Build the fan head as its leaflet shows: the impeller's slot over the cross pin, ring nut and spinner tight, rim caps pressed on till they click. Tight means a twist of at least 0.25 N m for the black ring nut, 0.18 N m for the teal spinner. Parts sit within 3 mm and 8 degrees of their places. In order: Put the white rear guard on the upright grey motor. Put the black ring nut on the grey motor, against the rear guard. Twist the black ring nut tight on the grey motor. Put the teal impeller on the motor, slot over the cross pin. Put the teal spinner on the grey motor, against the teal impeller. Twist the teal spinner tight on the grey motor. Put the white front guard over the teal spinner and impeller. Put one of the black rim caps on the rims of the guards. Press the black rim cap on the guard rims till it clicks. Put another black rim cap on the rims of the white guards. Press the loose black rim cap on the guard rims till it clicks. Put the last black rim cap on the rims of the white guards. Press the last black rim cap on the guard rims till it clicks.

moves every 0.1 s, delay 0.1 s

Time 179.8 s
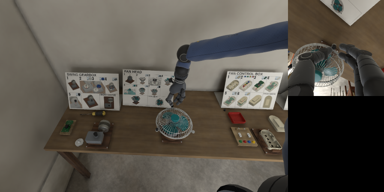C545 R550673406497600498589503546018t500478677i515518678m485519678e634538355

R503502501
R500503499
R499504498500500500500
R499504499
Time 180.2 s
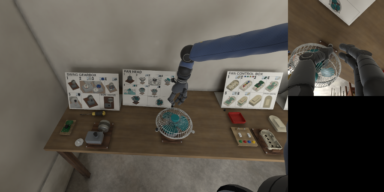C545 R553675407496600497589505546016t500480677i515518678m485519678e635538354

R500505499
hold
Rt500498501
hold
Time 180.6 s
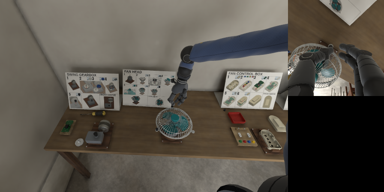C545 R553675407495600497589506546015t500481676i515518678m485519678e636539355

hold
R501494499501502499500t500495501i500503500m500502500
R505485500502505499500t500494501
R520481502506517498500t500497501i500502500
R536484503510530498500
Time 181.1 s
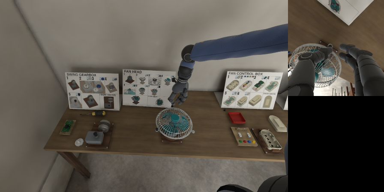C545 R554673407495600498590506543021t500477677i515520678m485520678e637538353

R545490504512537499500t500502500e539505467
R546493506512538500500e534507469
R545496507512538501500e533509468
R546499508512538502500e531513468
